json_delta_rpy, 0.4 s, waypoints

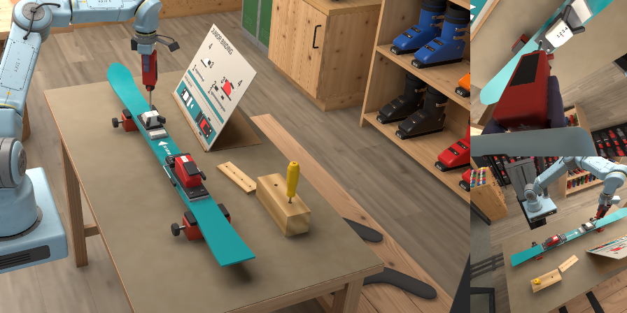R 541 352 259, 1 1 -100, -50 -86 -1, 41. Base. Camera 37 -1313 1069, 37 75 -55, 91 -41 5

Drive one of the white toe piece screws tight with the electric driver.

{"arm": {"position": {"x": 0.7, "y": 0.6, "z": -8.9}, "rotation": {"roll": -0.6, "pitch": -0.2, "yaw": -0.3}, "grip": 0.44}, "base": {"forward": 0.0, "left": -0.2, "turn_left": 0.0}}
